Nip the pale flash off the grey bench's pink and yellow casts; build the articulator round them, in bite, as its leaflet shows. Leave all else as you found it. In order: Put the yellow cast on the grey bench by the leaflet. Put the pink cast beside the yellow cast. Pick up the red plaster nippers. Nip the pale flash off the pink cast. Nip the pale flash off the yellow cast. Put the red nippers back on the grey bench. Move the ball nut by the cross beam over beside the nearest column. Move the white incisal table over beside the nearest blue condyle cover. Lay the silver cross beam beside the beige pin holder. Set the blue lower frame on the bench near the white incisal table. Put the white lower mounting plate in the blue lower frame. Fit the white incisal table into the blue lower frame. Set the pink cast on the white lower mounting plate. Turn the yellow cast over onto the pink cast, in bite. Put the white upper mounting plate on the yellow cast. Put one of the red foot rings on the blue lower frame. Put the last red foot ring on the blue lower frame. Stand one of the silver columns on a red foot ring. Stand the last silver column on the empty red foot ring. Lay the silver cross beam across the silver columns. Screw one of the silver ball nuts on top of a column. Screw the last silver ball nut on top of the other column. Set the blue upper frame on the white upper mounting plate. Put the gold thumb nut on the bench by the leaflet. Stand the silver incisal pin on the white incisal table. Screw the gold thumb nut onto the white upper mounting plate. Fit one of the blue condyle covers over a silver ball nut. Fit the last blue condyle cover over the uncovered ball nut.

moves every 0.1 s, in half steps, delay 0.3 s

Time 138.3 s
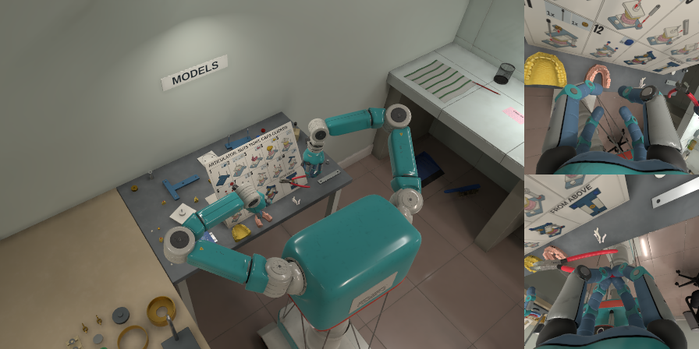C550 R559825524491597478580494441004t500491621i510500622m500509622r492500622e635764540 L511832491523586545488457589031t500520622i525500622m500475622r476500622e446783417

R471470457452546504500e512514507 L536458522527522501500t500498500i495500499m500505499r505500499
R473472462456540501500e509522509 L525468516522516501500t500507503i506500503m500493503r493500503
R477476467462532500500e509536514 L518478512516512500500m500496502
R482482474470522500500e506538514 L512486507509508500500r495500502
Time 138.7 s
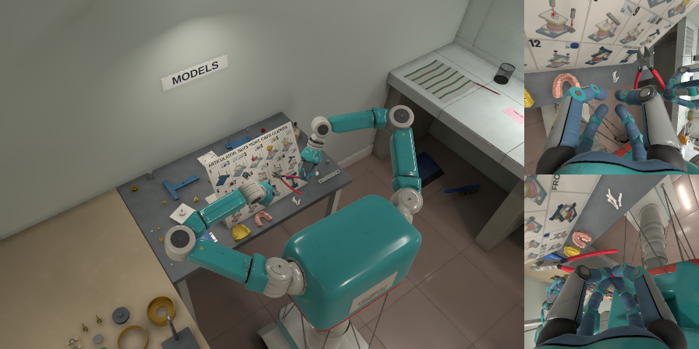C550 R552819514473584453554473420004t500491621i510500622m500509622r492500622e639766541 L521821498536574557507437577021t500517621i518500621m500482621r482500621e447784418

R489488483479516500500e505532512 L507490504506504501500
R493490487487510500500e504526509
R498492492493504501500e503520506
hold
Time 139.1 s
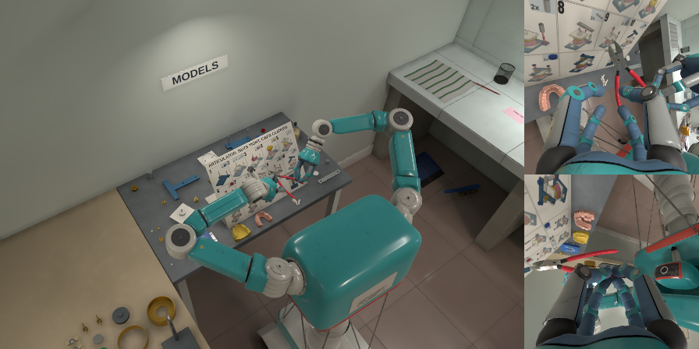C550 R547814508461570440536452420004t500491621i510500622m500509622r492500622e640773544 L524817500541568561514429569030t500522623i522500623m500478623r478500623e447784420

R501498498499500502500
hold
hold
hold
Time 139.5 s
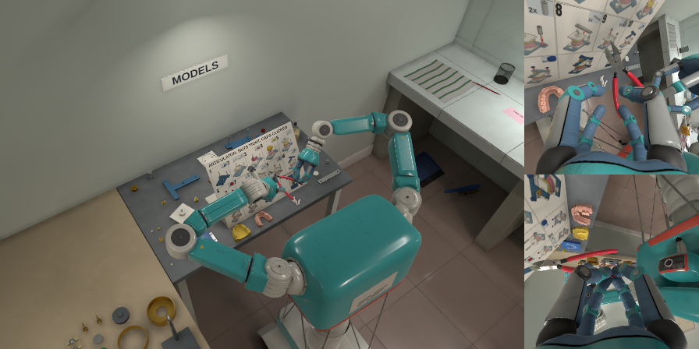C550 R546813506459567438533448421004t500491621i510500622m500509622r492500622e641776545 L524816500541567562514428568031t500522623i523500623m500478623r477500623e447784420

L508500502
L515504506501500498500
L518510509499500497500
L517512511
L515514515
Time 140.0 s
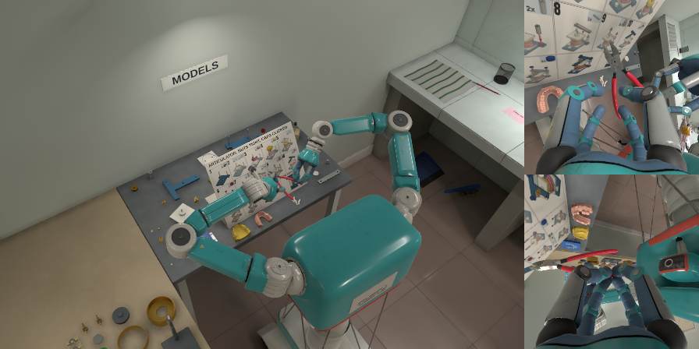C550 R546813506459567438533448422004t500491621i510500622m500509622r492500622e641777545 L525817501541567562514428568031t500522623i523500623m500478623r477500623e447784421

L513514514
L509512512
L509510509
L506506506
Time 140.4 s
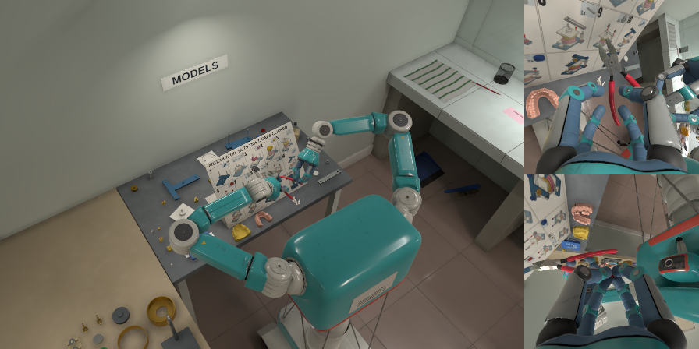C550 R546813506459567438533448422004t500491621i510500622m500509622r492500622e641777545 L529820504542567562513429569031t500522623i523500623m500478623r477500623e449786426

L504502502e503496504
L502500501
hold
hold
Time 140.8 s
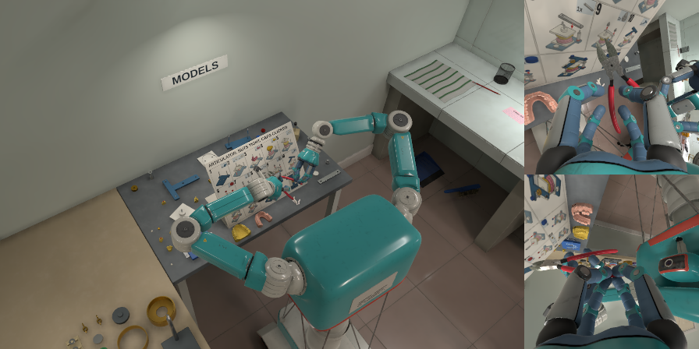C550 R546813506459567438533448422004t500491621i510500622m500509622r492500622e641777545 L530822506542567562513429569031t500522623i523500623m500478623r477500623e450788429

hold
Lt500495500i496500500m500505500r505500500
hold
Lt500495500i495500500m500505500r505500500
Lt500495500i495500500m500505500r505500500
Lt500495500i495500500m500505500r505500500
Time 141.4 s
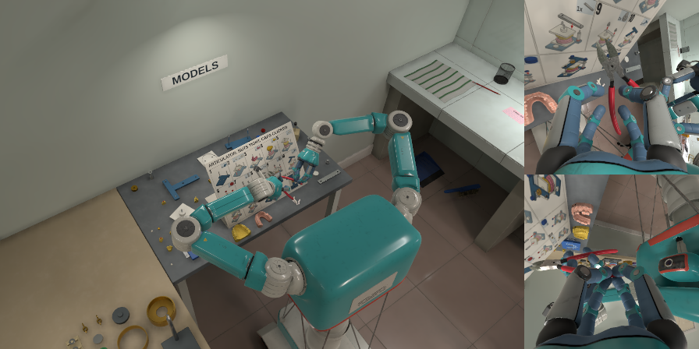C550 R546813506459567438533448422004t500491621i510500622m500509622r492500622e641777545 L530823506542567562513429569029t500521623i522500623m500479623r478500623e450788430

Lt500495500i495500500m500505500r505500500
Lt500495500i495500500m500505500r505500500
Lt500500499i495500500m500506500r506500500
Lt500498499i499500499m500503499r502500499
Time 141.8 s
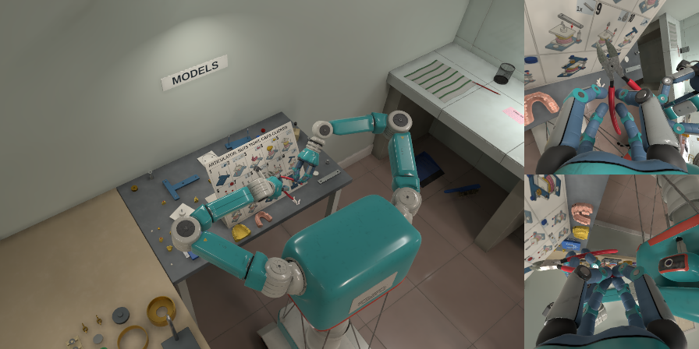C550 R546813506459567438533448422004t500491621i510500622m500509622r492500622e641777545 L530823506542567562513428569016t500515623i516500623m500485623r484500623e450788430

Lt500490495i487500493m500514492r513500493
Lt500482490i477500485m500524483r524500484
Lt500478485i471500478m500530476r530500477
Li473500480
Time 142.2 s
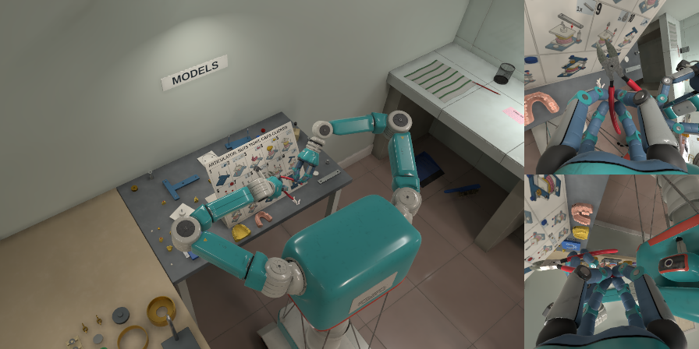C550 R546814506459567438533448422004t500491621i510500622m500509622r492500622e641777545 L530823506542567562513428569013t500513623i513500624m500487625r487500624e450788429

Lt500480486m500528478r528500479
Lt500480487
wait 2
Rt500515490i477500484m500477484r523500483
Rt500499500i499500500m500499500r501500500
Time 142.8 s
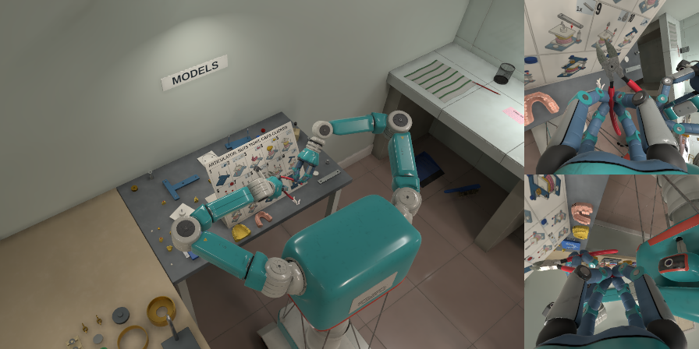C550 R546813506459567438534448422004t500491621i510500622m500509622r492500622e641777545 L530823506542567562513428569007t500510622i511500622m500490622r490500622e450788430

Rt500498500i501500500m500502500r499500500
Rt500497500i503500500m500503500r497500500
Rt500497500i504500500m500504500r496500500
Rt500491501i509500500m500510500r489500500
Rt500486501i513500500m500511500r486500500
Rt500488501i509500500r489500500
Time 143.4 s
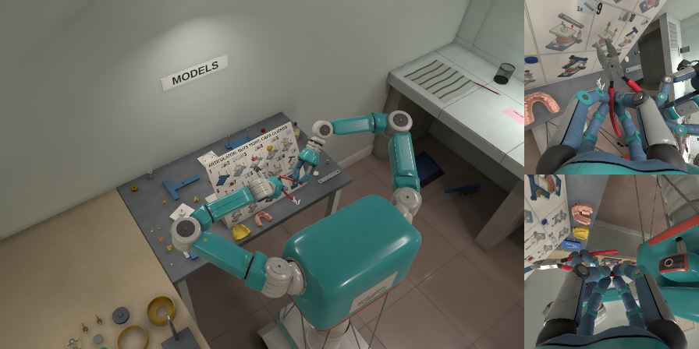C550 R546813506459567438533448422010t500488621i513500623m500512623r489500622e641777545 L530823506542567562513429569007t500510622i511500622m500490622r490500622e450788429

Rt500496501r495500500
Rr499500501
hold
hold
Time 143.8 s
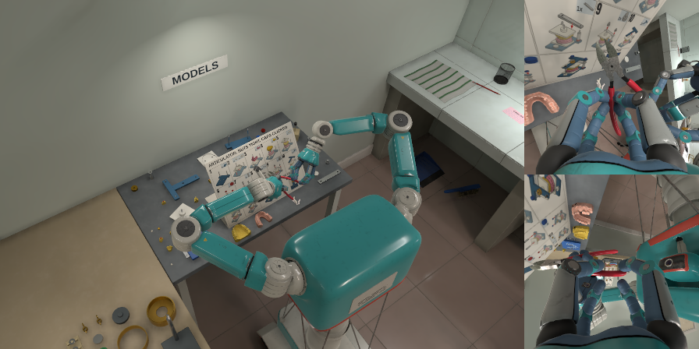C550 R546813506459567438533448422032t500476622i523500623m500521623r477500622e641777545 L530823506542567562513429569007t500510622i511500622m500490622r490500622e450788430

R504492505
R512480516e508508502
R522468528503500499500e517510502
R530464541506498497500e522498498
R529474543521494491500e509474491 L494496494496496498500
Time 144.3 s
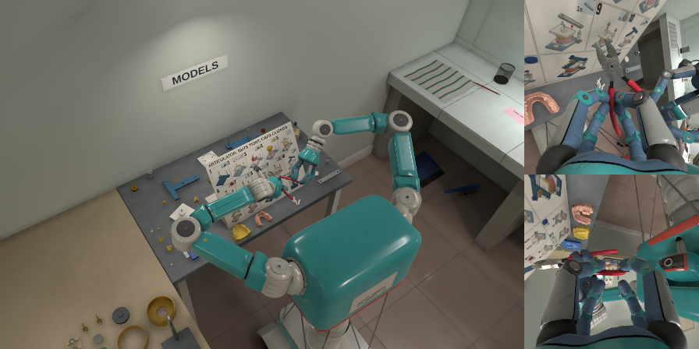C550 R546812507459567438534448422032t500477623i524500623m500523623r477500623e641777545 L530823506542567562513429569007t500510622i511500622m500490622r490500622e450788430

R520496531545486483500 L482496488490490493500
R511516522560480478500 L463498480480480487500
R507524517562478474500 L447500472471470482500
R507526517558480472500e448452479 L436498468466460479500
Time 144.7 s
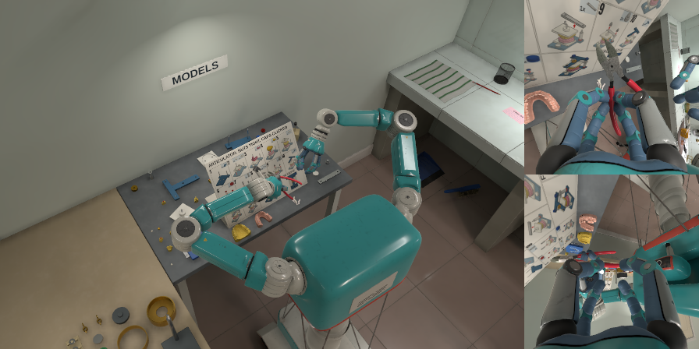C550 R552807516464576445534456417032t500477623i524500623m500523623r477500623e644775545 L529823506541568561511430571007t500510622i511500622m500490622r490500622e450788429

R507522513550480475500e451458478 L427498463460454476500
R504516509539484478500 L423498461460450476500
R503514506527488483500 L422500463460446478500
R503510504517492489500 L422500463460444481500
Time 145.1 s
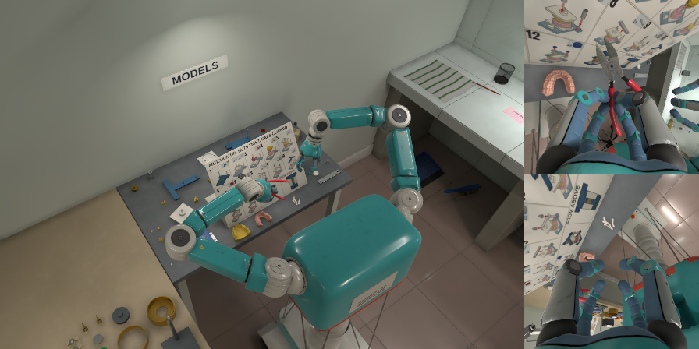C550 R554814521487597481542488410032t500477623i524500623m500523623r477500623e635765541 L517823500537575555482448584007t500510622i511500622m500490622r490500622e447786420

R502504501510494494500 L422500463464444483500
R501500498506498497500 L421498462466444484500
L422498460465442486500
L422500463465440488500e503482465
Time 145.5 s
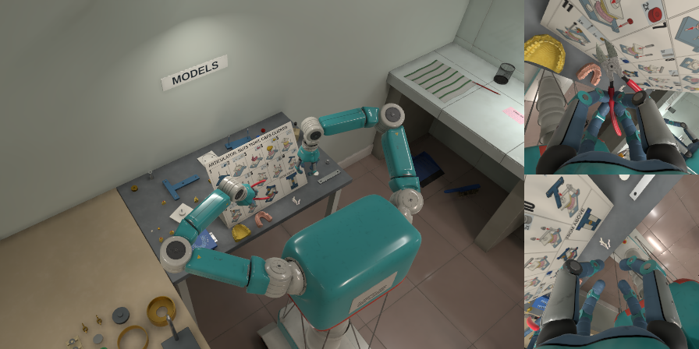C550 R555817523499600498549499413032t500477623i524500623m500523623r477500623e627761538 L499824492529585544442480579007t500510622i511500622m500490622r490500622e445783408

L422500463468440492500
L422498463470438493500
L422498463471438496500
L422500463472438496500
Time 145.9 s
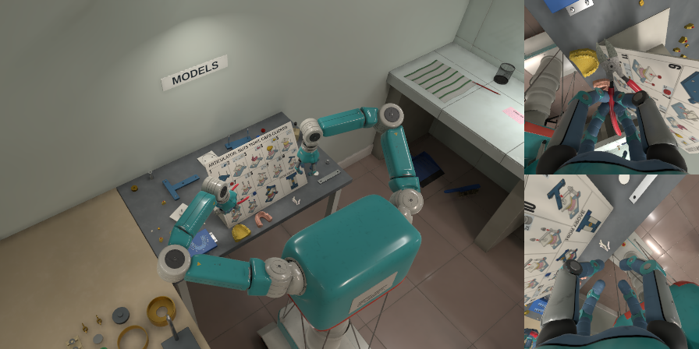C550 R555817523500600500550500413032t500477623i524500623m500523623r477500623e626760537 L481825484522592532412504548007t500510622i511500622m500490622r490500622e445780399

L422500463473436499500
L422500460474434502500
L423500461478434504500
L428500466479440505500
